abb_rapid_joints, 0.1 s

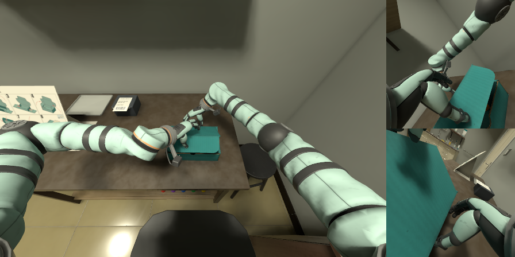R joints 70 17 -45 45 119 -91 -25, 551 -2 56, -26 3 -97, 9 100 0, 60, tips 13 3 105, 18 76 105, 3 75 105. L joints 69 52 -72 135 39 -72 99, 416 5 161, 22 -30 -93, -78 51 -35, 69, tips 13 2 105, 18 -79 105, 3 -79 105. Torso joints 245. Base. Head 0 45. Camera 139 1 563, 62 0 -79, 0 -100 0
T_ROB_R: MoveAbsJ [70.4,17.0,-44.9,44.6,119.3,-91.2,-25.2], vmax, fine, tool0;
T_ROB_R: g_MoveTo 59.6;
T_ROB_R: Set_thumb [13.0,3.4,104.9];
T_ROB_R: Set_index [17.9,75.8,105.2];
T_ROB_R: Set_middle [3.2,75.4,105.1];
T_ROB_L: MoveAbsJ [68.9,52.1,-72.0,135.1,38.9,-71.9,98.8], vmax, fine, tool0;
T_ROB_L: g_MoveTo 68.9;
T_ROB_L: Set_thumb [13.4,2.3,104.7];
T_ROB_L: Set_index [18.0,-79.1,105.2];
T_ROB_L: Set_middle [3.2,-79.4,105.1];
Set_torso [244.6];
Set_base [0.0,0.0,0.0];
Set_head [0.1,44.7];

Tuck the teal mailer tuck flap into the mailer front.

T_ROB_R: MoveAbsJ [70.6,16.9,-44.8,44.2,119.4,-91.3,-25.4], vmax, fine, tool0;
T_ROB_R: g_MoveTo 59.7;
T_ROB_R: Set_thumb [13.0,3.3,104.9];
T_ROB_R: Set_index [18.3,76.4,104.6];
T_ROB_R: Set_middle [3.2,74.7,105.1];
T_ROB_L: MoveAbsJ [66.1,51.5,-73.0,132.0,32.6,-67.8,98.1], vmax, fine, tool0;
T_ROB_L: g_MoveTo 67.4;
T_ROB_L: Set_thumb [12.2,0.0,104.7];
T_ROB_L: Set_index [17.9,-79.2,105.1];
T_ROB_L: Set_middle [3.3,-79.5,105.1];
Set_head [0.0,44.7];
